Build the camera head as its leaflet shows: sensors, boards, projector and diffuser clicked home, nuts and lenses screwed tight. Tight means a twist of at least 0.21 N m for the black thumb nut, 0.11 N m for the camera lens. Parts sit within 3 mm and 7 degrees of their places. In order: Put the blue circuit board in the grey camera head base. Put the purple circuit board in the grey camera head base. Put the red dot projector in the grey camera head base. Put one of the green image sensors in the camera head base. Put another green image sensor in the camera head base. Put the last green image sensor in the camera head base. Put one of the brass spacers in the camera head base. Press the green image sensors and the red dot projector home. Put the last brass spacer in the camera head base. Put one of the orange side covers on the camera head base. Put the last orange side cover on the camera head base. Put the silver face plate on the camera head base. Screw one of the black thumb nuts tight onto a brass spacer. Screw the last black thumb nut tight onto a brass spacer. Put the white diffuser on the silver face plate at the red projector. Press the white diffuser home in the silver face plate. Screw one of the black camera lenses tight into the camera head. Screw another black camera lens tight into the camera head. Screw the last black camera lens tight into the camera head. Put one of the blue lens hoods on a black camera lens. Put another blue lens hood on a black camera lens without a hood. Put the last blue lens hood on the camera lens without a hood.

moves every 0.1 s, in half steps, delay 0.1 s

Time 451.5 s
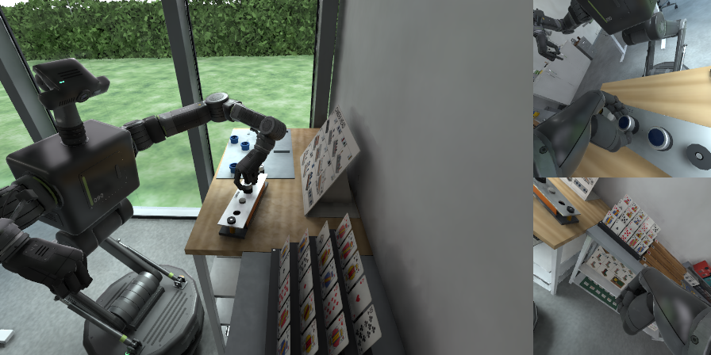C533 R398620338500600501600500499000t521544580i517548625m506543574r490540566l478539559e309602305 L478640455500600501571499570034t515477624i525428625m506428625r490457557l478458551e445589527

L499498503498384501500t500502500i499500500r500502506l501502505
L498496501499390498500r500501504l500500503
L498498501499396498500t500499500r500500504l500500503e449482552
L497496499497406499500r500500502
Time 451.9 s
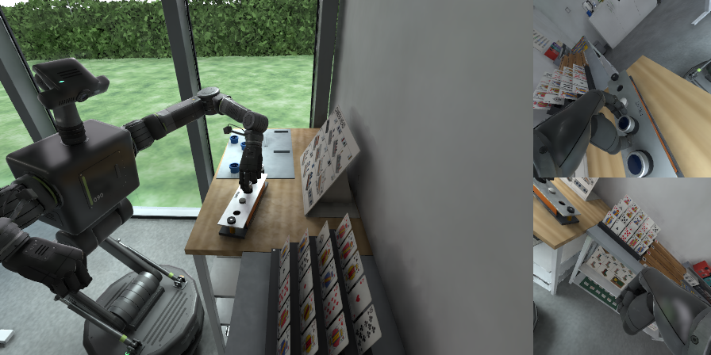C533 R398620338500600500600500499000t521544580i517548625m506543574r490540566l478539559e309602305 L478640455500600501500499600039t515481624i524427625m506427625r490459562l478460557e434587541

L497496499497412499500r500500502l501500501e469474523
L498500501498416501500r500500502l501500501
L500498500500418500500e493488503
L500498500500416500500r500501501l500501501e508506494
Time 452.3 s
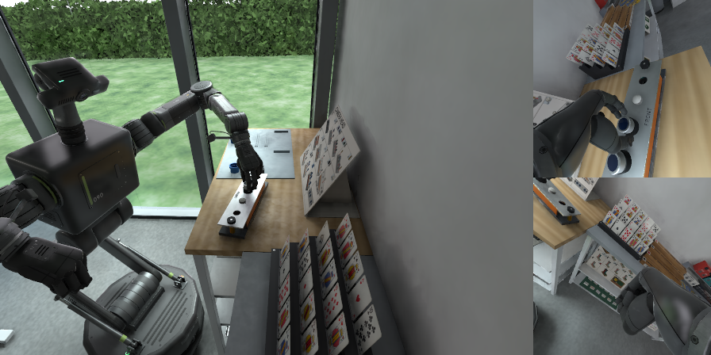C533 R398620338500600500600500499000t521544580i517548625m506543574r490540566l478539559e309602305 L478640455499600500443500582038t515480624i524427625m506427625r490459565l478460558e430583545

L500498500500410500500e522516486
L500498500500404500500e538516467
L500498500500396500500l501500501
L502498499502388499500
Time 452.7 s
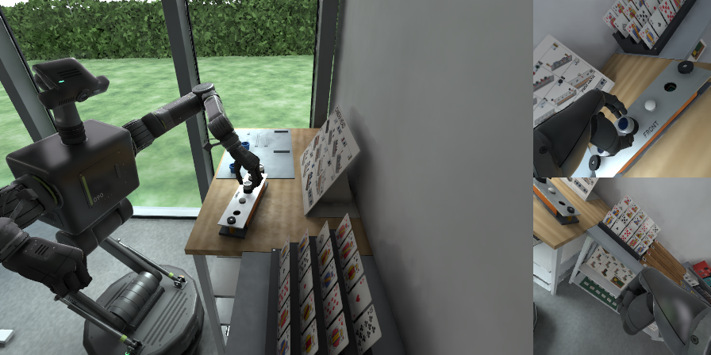C533 R398620338500600500600500499000t521544580i517548625m506543574r490540566l478539559e309602305 L477640455499600500406499533038t515480624i524427625m506427625r490460566l478461559e436586539

L502498499502410499500
L500498500502452499500
hold
hold
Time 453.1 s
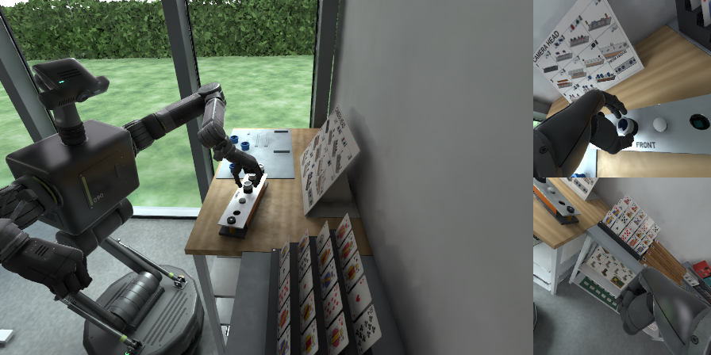C533 R398620338500600501600500499000t521544580i517548625m506543574r490540566l478539559e309602305 L478640454500600500401500484038t515480624i524427625m506427625r490460566l479461560e442582529

hold
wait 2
L498500501
L498500501
hold
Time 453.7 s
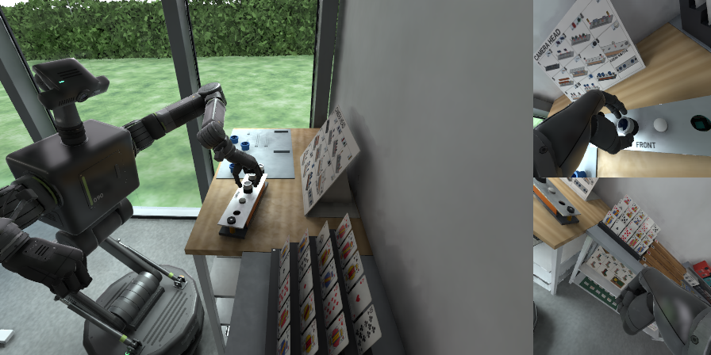C533 R398620338500600500600500499000t521544580i517548625m506543574r490540566l478539559e309602305 L478640455500600500401500484038t515480624i524427625m506427625r490460566l479461560e442582529

hold
L498498501500504500500t500497500i500503500m500503500
L498498501500508500500t500492500i500509500m500509500
L498498501500514500500t500497500i500501500m500501500
L501498502500520500500t501486497i499506499m500506498r500500498l500500498
